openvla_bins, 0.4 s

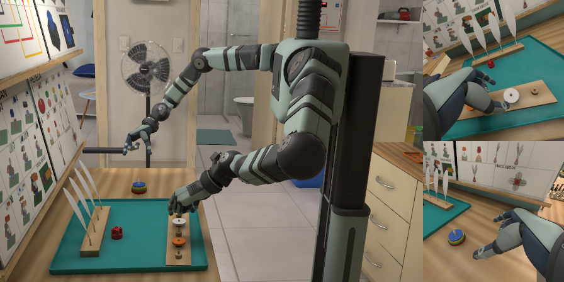R -263 40 1543, 13 87 -47, -98 3 -21, 52, tips 13 -5 105, 13 84 105, 5 37 62, -8 34 55. L -79 188 1170, -21 75 63, 92 -7 39, 30, tips 13 -10 105, 13 -70 105, 6 -37 62, -8 -34 55. Base. Camera 1364, 4 -96 -27

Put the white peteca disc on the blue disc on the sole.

128 128 128 128 128 128 166 128 128 128 128 128 128 128 128 128 128 128 128 121 147 147 128 128 128 89 128 127 128 128 129 128 128 128 128 128 128 128 128 128 128
